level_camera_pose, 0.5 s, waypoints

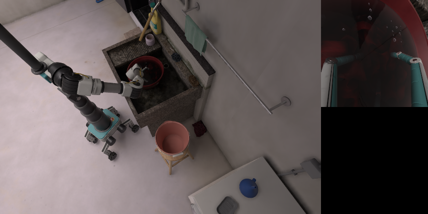R -269 1556 1080, 30 82 49, 95 -28 -12, 93, tips 0 -50 199, 46 27 199, -47 28 199. Base. Camera 2230, -8 90 42, 100 9 0
R433889520530582549595472488093t500500500i500500500m500500500 B500500500

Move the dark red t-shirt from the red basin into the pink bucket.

R433890519531582549595471488077t500509500i493495500m507495500
